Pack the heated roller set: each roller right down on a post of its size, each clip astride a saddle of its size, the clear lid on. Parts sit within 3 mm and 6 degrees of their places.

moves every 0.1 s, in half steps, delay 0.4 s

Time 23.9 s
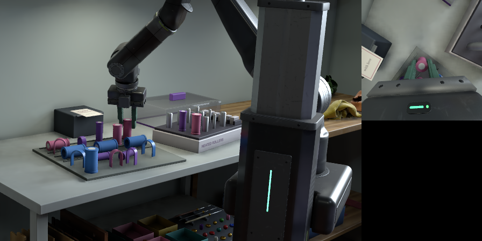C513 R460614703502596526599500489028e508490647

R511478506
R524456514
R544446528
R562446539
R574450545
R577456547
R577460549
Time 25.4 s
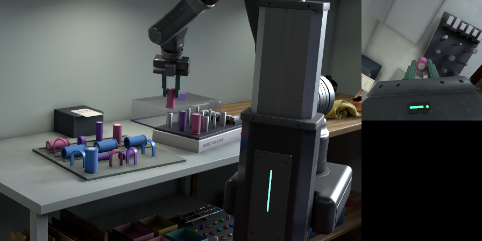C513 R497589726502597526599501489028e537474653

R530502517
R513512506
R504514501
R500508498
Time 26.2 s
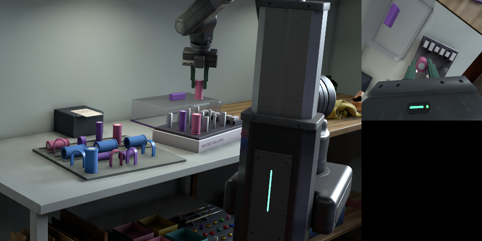C513 R515586738503597526599500489028e544473657

R500526498
R500524498
R500526498
R502530498
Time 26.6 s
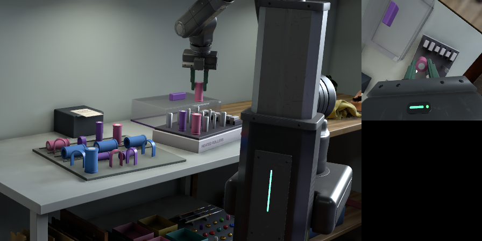C513 R515589738502597526599500489028e543473658

R505540497
R505542497
R505538497
R505530495500500498510
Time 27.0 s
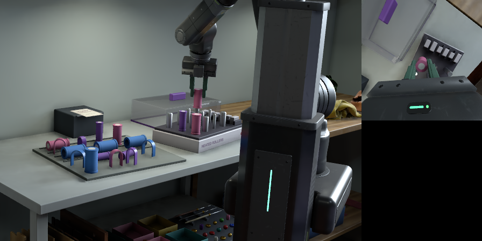C513 R515595738501596527599502490028e541476661

R505516495500500498509
hold
hold
R505500495
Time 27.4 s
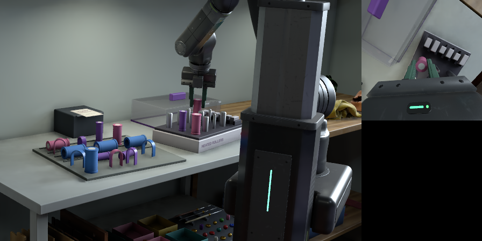C513 R515603738501596527599501490028e538479665

hold
hold
hold
hold
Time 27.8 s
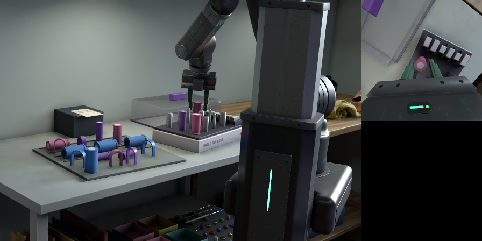C513 R515604738502596527599501490037e538479665

R500470498500504500500
R497442495500510500503
R479436478500518500500
R460446461500526500500
R438466445500526500500
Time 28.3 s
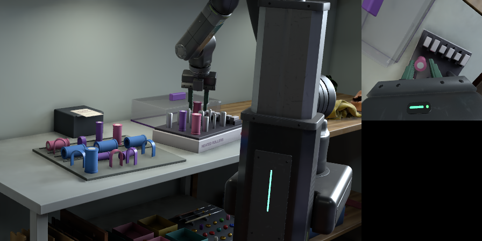C513 R515604738502596526599500489037e539478664

R424486433500522500500
R421500428498518500500
R421504428498516500500
R421506428500514500500
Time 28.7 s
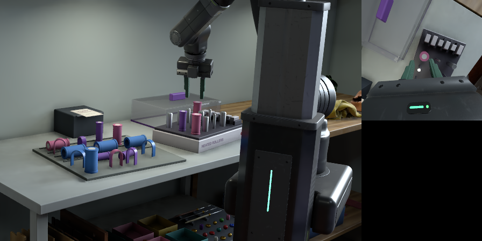C513 R509591732506596526597501474040e538474655

R421508428500514502500
R421506428500516502500
R420506430500516500500
R420510430498514500500
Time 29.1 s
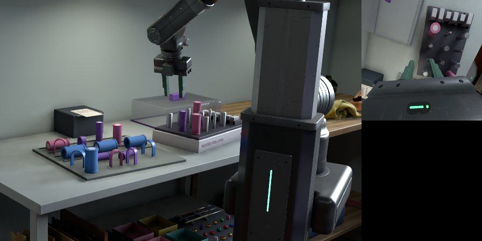C513 R491591716510596524592500461040e529475648

R420514430498514502500
R424524433500514502500
R433532440500514500500
R454536460
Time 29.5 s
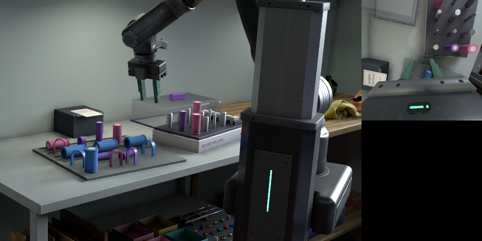C513 R473593701513596523587500451040e520479641

R477536480500504502500
R495530493
R502520498
R502510500
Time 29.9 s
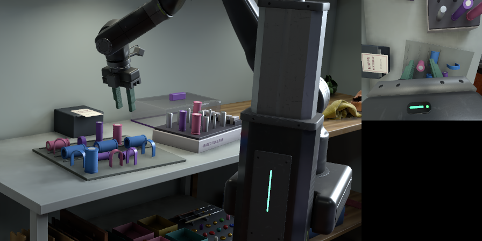C513 R457599687516596521581500442040e509486637

hold
hold
hold
hold
